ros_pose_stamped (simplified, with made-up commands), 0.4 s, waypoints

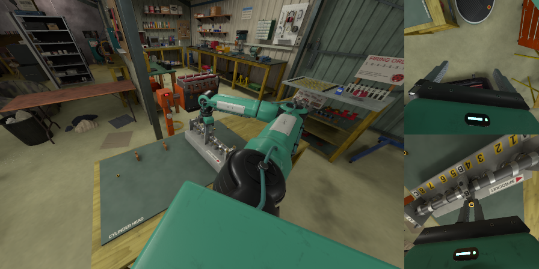R 333 -677 179, 0 0 -100, -70 72 0, 11. L 377 296 575, -1 0 -100, -57 82 1, 110. Base. Head -66 38. Camera 88 -81 670, 32 -71 -62, -91 -41 0
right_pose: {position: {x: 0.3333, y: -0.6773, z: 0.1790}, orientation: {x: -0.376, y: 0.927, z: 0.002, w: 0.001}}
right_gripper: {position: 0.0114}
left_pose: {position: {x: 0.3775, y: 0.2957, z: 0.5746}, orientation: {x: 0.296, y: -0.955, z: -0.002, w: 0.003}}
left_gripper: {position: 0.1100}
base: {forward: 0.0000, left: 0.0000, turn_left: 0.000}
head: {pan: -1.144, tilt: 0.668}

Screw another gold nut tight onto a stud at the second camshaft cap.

right_pose: {position: {x: 0.3340, y: -0.6773, z: 0.1817}, orientation: {x: -0.242, y: 0.970, z: 0.003, w: 0.000}}
right_gripper: {position: 0.0224}
left_pose: {position: {x: 0.3775, y: 0.2962, z: 0.5746}, orientation: {x: 0.296, y: -0.955, z: -0.002, w: 0.003}}
base: {forward: -0.0002, left: -0.0001, turn_left: 0.000}
head: {pan: -1.142, tilt: 0.668}
